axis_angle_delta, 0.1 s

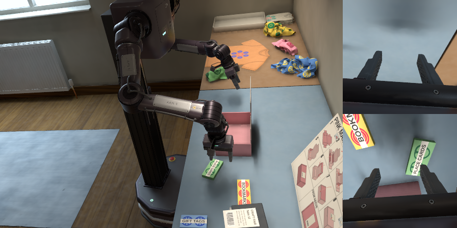R 439 -370 120, 0 17 -98, -100 -6 -1, 68. L 400 234 114, 34 5 -94, -15 99 -1, 60. Base. Camera 711 -1302 1022, -36 75 -56, 93 33 -16

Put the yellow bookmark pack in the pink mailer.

right position: 0.0 -0.1 -0.1
left position: 0.0 -0.1 0.0; rotation: 0.97 0.25 -0.01 0.1
base: 0.9 -3.0 1.6
